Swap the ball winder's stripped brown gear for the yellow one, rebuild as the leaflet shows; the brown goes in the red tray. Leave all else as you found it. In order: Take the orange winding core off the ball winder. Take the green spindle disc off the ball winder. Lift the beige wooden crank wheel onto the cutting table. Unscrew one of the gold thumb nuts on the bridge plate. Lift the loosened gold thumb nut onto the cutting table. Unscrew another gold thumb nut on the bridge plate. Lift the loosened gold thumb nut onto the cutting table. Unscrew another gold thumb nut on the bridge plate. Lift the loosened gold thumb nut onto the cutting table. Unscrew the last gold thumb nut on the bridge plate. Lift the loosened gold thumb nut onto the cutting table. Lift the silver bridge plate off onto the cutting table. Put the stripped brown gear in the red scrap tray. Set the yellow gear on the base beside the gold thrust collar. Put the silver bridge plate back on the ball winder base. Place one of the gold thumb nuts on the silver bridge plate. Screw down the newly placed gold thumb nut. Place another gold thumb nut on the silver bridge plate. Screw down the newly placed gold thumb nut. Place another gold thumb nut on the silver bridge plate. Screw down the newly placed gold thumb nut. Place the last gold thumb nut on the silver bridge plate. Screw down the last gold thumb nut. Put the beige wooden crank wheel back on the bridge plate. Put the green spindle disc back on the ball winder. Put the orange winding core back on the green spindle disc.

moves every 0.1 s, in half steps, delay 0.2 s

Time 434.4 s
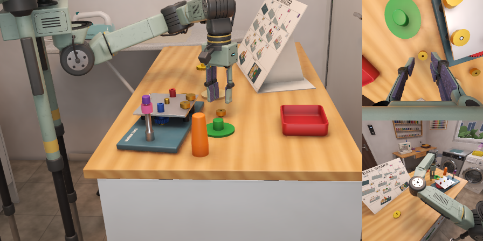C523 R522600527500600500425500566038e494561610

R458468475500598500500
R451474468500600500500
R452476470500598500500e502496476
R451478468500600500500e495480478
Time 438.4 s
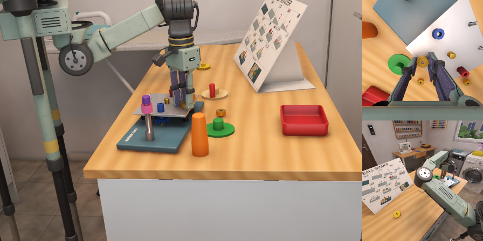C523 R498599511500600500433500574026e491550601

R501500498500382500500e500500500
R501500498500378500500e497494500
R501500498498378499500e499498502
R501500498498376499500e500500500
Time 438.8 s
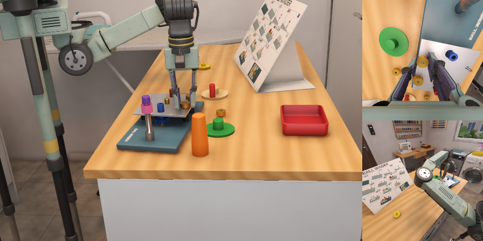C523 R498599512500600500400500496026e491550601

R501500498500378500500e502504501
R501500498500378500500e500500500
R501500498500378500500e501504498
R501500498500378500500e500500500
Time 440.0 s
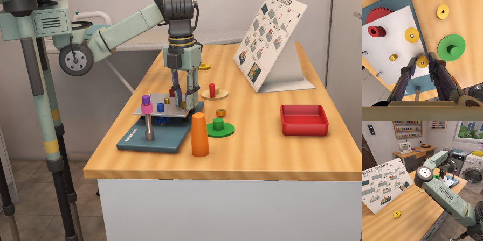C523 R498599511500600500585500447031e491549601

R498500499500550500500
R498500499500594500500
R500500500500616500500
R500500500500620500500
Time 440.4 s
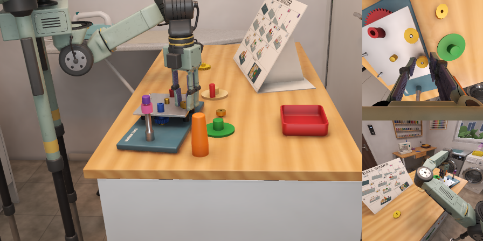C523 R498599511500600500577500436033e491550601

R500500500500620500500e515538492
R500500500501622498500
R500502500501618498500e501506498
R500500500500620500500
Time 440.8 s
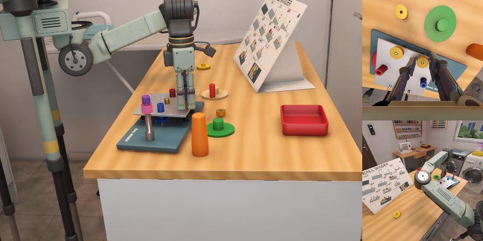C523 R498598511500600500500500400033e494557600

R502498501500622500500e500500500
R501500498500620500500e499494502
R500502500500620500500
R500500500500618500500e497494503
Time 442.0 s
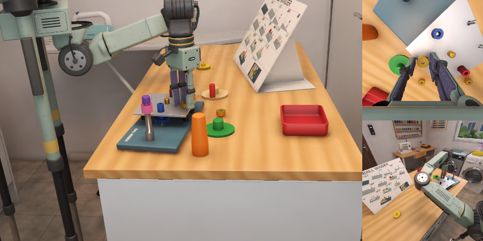C523 R498599511500600500454500589033e495559599

R500500500500620500500
R500500500500620500500e500498500
R500500500500620500500e499494502
R499500502500612500486
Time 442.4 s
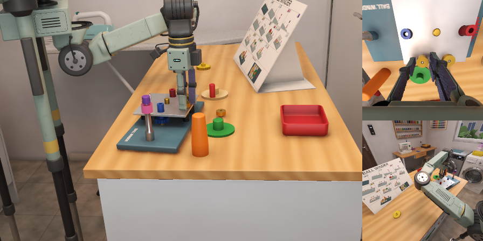C523 R498598511500600500541500591033e495559599

R500500500500572500500
hold
hold
R502500501500500500500
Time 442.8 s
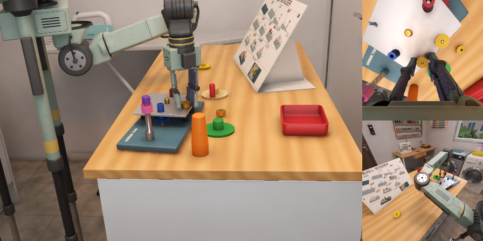C523 R498599511500600500592500539027e495560599

R502500501500500500492
R502500501500490500500
R502500501500450500500
R502500501500404500500
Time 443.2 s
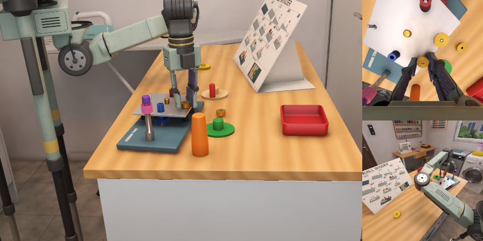C523 R498599511500600500593500537026e495560599

R502500501500382500500
R502500501500376500500
R502500501500376500500
R500500500500376500500
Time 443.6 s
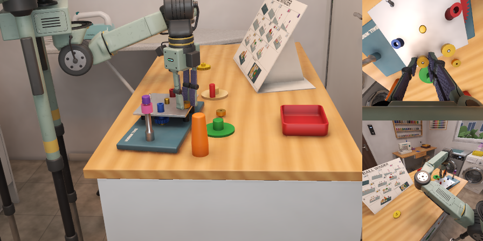C523 R498599511500600500558500581026e494556600

R500500500500376500500e492480503
R500500500500378500500e494488500
R500500500500380500500e500500500
R500500500500380500500e500498500
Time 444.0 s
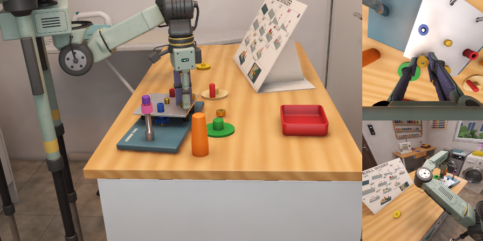C523 R498598511500600500472500596026e492550601

R500500500500378500500e498496499
R500500500500378500500e498498499
R500500500500378500500e500502500
R500500500500378500500e501502498
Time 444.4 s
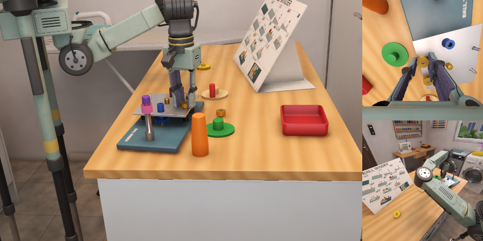C523 R498598511500600500408500539026e491550601

R501500498500378500500e501502498
R501500498500378500500e501502498
R501500498500380500500
R501500498500378500500e500498500
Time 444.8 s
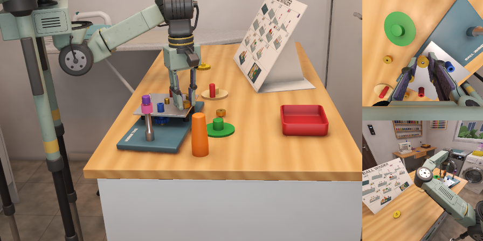C523 R498598512500600500412500452026e491550601

R501500498498378499500e502502501
R501500498498380499500e503506500
R501500498500378500500e498498499
R501500498500380500500e501504498
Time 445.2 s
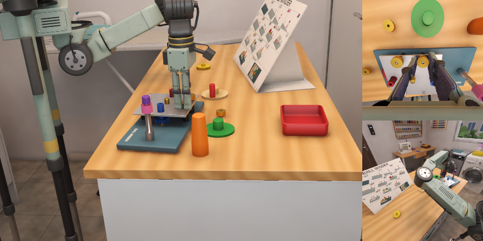C523 R498598512500600500482500402026e491549601

R501500498500380500500
R501500498500388500500e490478502
R503500500500428500500
R503500500500472500500
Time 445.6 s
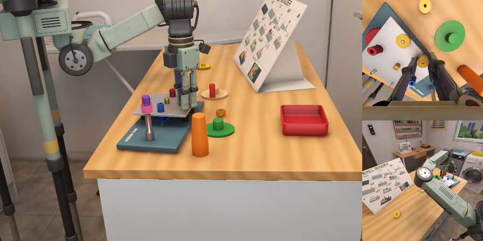C523 R497598511500600500565500424026e491549601

hold
hold
R500500500500500500500
hold
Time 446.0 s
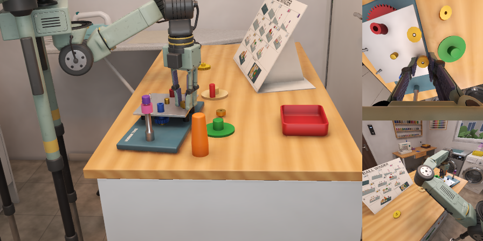C523 R497598511500600500586500449026e490546601

hold
hold
R500500500500500500510
R500500500500500500507
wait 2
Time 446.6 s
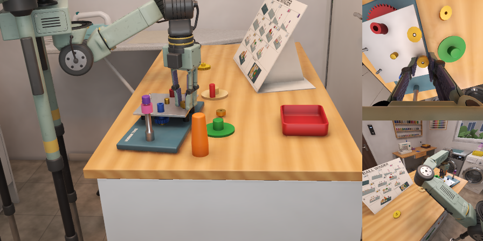C523 R497598511500600500586500450027e490546601

R500500500500504500500
R500500500500542500500
R503500500500588500500
R503500500500612500500
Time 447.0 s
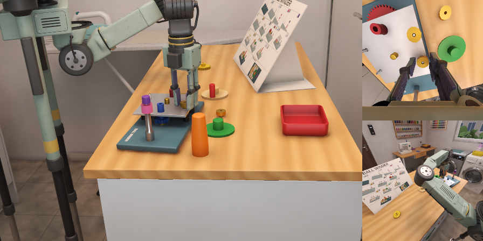C523 R497598511500600500584500445033e490546601

R500500500500618500500
R500500500498620499500e515538495
R500500500498624499500
R500502500501620498500
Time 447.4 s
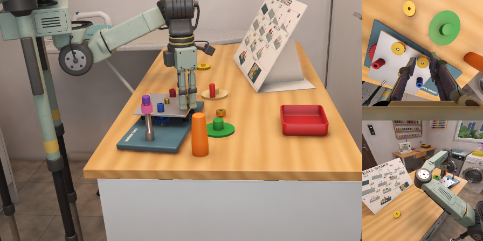C523 R498598511500600500517500401033e493552600

R500502500501620498500e503508497
R500500500500622500500
R500498500500618500500e500502500
R500500500500618500500e497492500
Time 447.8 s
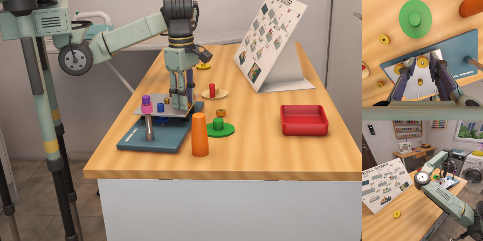C523 R498598511500600500433500426033e495558599

R500500500500620500500
R500500500500620500500e499496502
R500502500500622500500
R500500500500622500500e501504498
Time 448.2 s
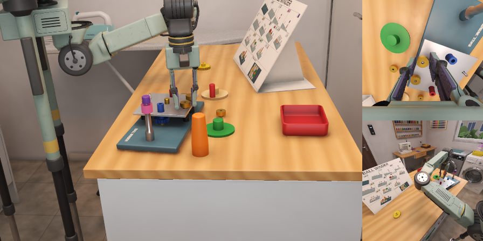C523 R498598511500600500400500504033e495559599

R500500500500622500500e499496502
R502500501500622500500
R500500500500620500500e497492503
R500500500500620500500
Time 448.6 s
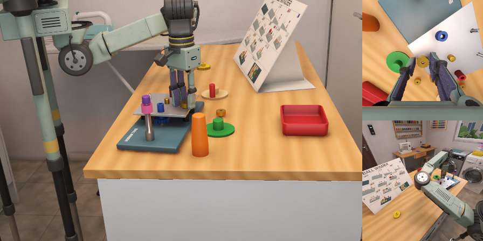C523 R498598512500600500441500581033e495558599

R500498500500622500500e500498500
R498500499500622500500e499498502
R500500500500620500500
R500500500500622500500e499498502
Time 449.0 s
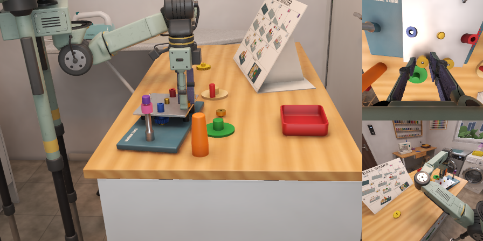C523 R498598511500600500526500597033e495559599

R500502500500618500486e499494502
R500500500500578500500
R500500500500532500500
hold
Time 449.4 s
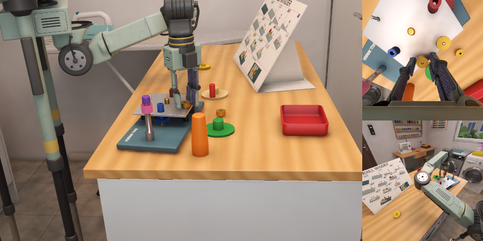C523 R498598511500600500590500544032e495558599

hold
hold
R502500501500496500492
R502500501500460500500
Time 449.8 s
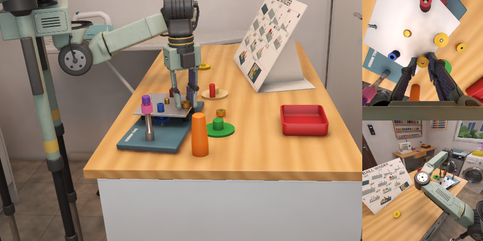C523 R498598511500600500593500537026e495559599

R502500501500412500500
R502500501500384500500
R502500501500380500500
R502500501500376500500
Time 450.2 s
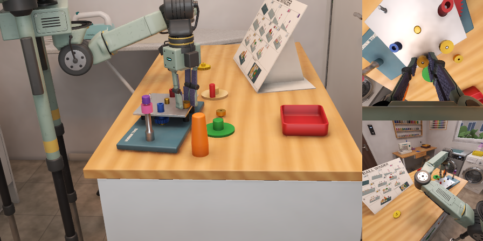C523 R498598511500600500570500571026e494557600

R502500501500378500500
R502500501500380500500e494486500
R500500500500378500500e500500500
R500500500500374500500e501504498
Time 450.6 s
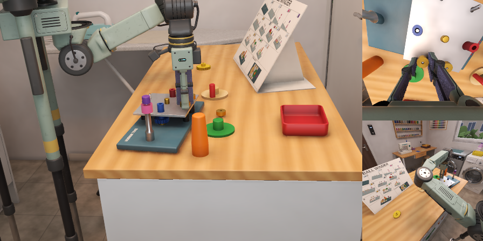C523 R498598511500600500489500599026e491550601

R500500500500380500500e500500500
R500500500500380500500e500500500
R500500500500380500500e497492500
R500500500500380500500e500502500
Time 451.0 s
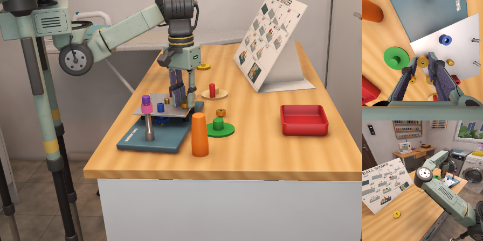C523 R498598511500600500415500552026e491550601

R500500500500378500500e499498502
R500500500500378500500e502504501
R500500500500378500500e500498500
R501500498500380500500e502504501
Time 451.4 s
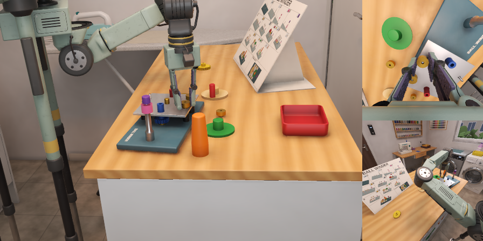C523 R498598511500600500406500466026e491549601

R501500498500380500500e499498502
R501500498500378500500e502506501
R503500500500378500500
R503500500500378500500e500500503
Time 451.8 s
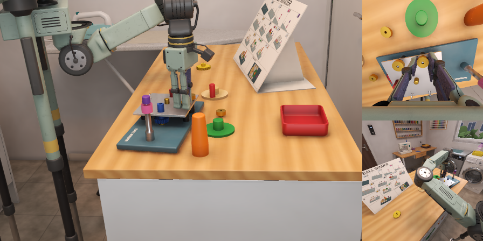C523 R498598511500600500466500406026e491549601

R503500500498380499500e500498503
R503500500500380500500e503506500
R503500500500382500510e498498499
R503500500501418498507
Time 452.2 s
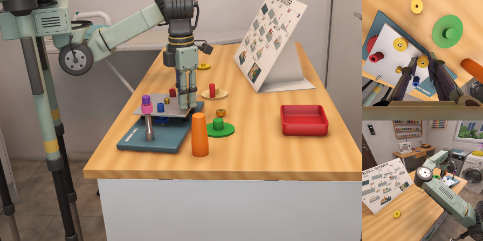C523 R498598511499600500553500415026e491549601

R502500501501464498500
R498500499500494500500
R500500500500504500500
R500500500500542500500
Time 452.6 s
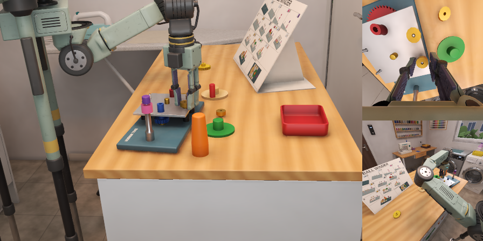C523 R498598511500600500586500449033e491548601

R500500500500588500500e514532499
R500500500500614500500
R500502500500620500500
R498500499500620500500
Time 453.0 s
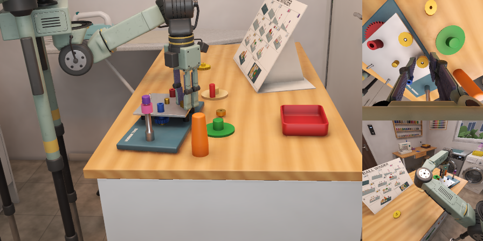C523 R498598511500600500557500418033e492551601

R498500499500622500500
R500500500500622500500e503508500
R500500500500620500500
R500500500500622500500e500500500
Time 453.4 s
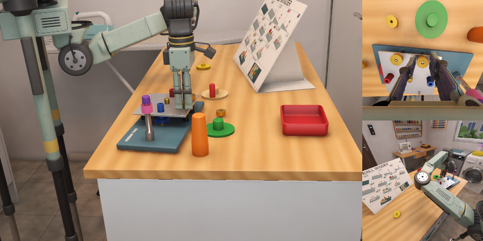C523 R498598511500600500473500404033e494558599

R500502500500620500500e499498502
R502500501498618499500
R500500500500620500500e499498502
R500500500500620500500
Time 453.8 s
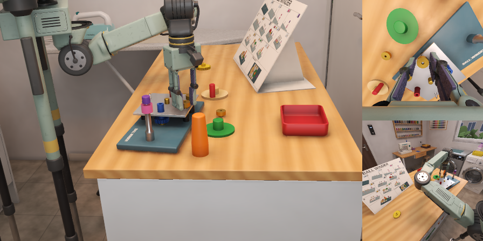C523 R498598511500600500408500461033e495558599

R500498500500620500500e500500500
R500500500500620500500e499496502
R502500501500618500500
R500500500500620500500e499496502
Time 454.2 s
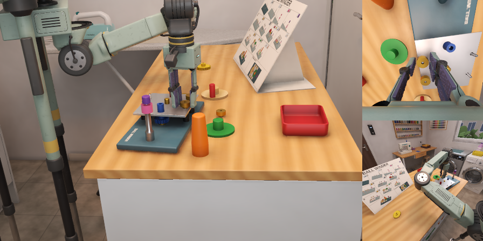C523 R498598511500600500412500548033e495559599

R500502500500622500500
R500500500500618500500e499496502
R500500500500620500500e497494503
R500498500498622499500
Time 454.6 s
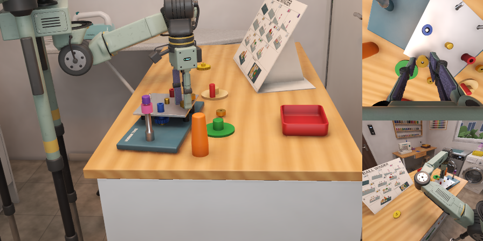C523 R498598511500600500482500598033e495559599

R498500499500618500500e499496502
R500502500500622500500
R502500501500618500500
R500500500500580500500
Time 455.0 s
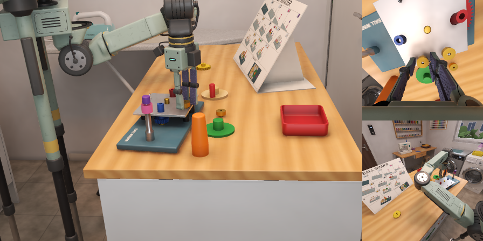C523 R498598511500600500565500576033e495558599

R500500500500534500500
hold
R500500500
R500500500501500498486
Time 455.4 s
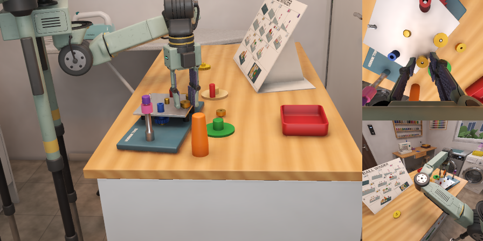C523 R498598511500600500593500537033e496561599

hold
R500500500500500500500
hold
hold
